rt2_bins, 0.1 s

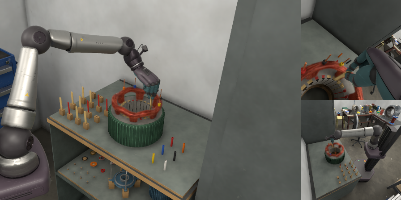R 621 86 228, 5 -7 -100, 48 -87 9, 0, tips 15 41 125, 17 53 126, 6 45 62, -10 43 56, -22 41 51. Base. Camera 18 -918 951, 43 72 -54, 88 -47 7

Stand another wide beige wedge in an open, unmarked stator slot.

0 128 128 126 128 128 128 255 128 128 128 128 128 128 128 128 128 128 128 128 128 128 128 128 128 128
